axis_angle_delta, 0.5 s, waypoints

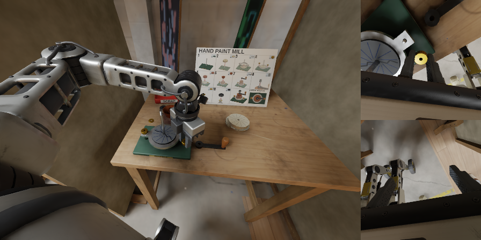R 269 -380 154, 0 0 -100, 0 -100 0, 110. L 363 131 70, 0 0 -100, -50 -87 0, 23. Base. Head 25 42. Camera 116 35 411, 67 31 -67, 42 -91 0

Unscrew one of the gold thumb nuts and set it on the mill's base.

right position: 0.0 0.0 0.1; rotation: -0.31 -0.95 -0.05 0.1
left position: -1.0 -0.6 -3.5; rotation: 0.00 0.00 -1.00 34.7; gripper: 1.1
base: 0.0 0.0 0.0
head: -0.1 0.0
